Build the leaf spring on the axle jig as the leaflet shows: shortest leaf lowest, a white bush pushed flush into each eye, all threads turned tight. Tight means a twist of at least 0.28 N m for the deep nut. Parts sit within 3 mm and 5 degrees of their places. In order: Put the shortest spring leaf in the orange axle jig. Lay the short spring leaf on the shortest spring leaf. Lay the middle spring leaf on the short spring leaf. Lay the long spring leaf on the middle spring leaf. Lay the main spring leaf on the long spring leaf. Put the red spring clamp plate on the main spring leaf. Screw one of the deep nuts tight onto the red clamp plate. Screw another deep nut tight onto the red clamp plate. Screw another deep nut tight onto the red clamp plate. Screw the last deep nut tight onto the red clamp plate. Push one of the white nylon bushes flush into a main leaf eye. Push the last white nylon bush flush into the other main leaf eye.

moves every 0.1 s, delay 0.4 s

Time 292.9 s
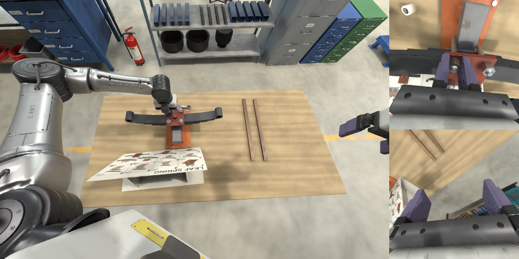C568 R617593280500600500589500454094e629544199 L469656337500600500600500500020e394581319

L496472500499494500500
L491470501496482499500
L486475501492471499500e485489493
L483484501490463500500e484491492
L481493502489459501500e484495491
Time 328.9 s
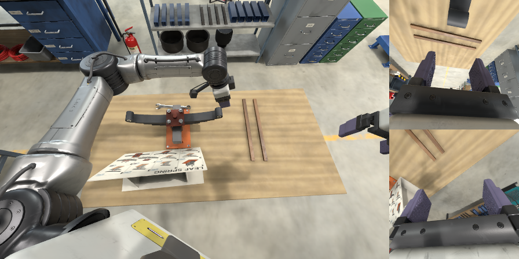C568 R617593280500600500589500454094e629544199 L531621333534594502495500600062e434583329

done
